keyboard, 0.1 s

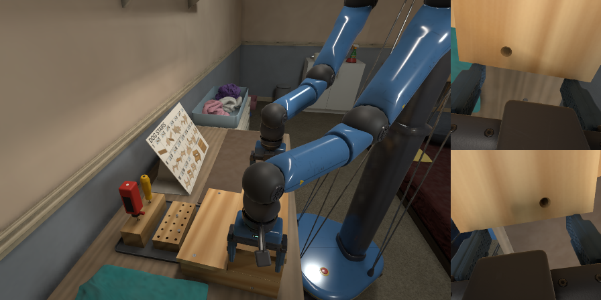R 147 489 638, 2 100 3, -97 1 24, 94. L 68 487 319, 0 100 -1, 97 0 -24, 94. Base. Camera 681, 0 52 85, 100 0 0

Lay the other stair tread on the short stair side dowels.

L> f1
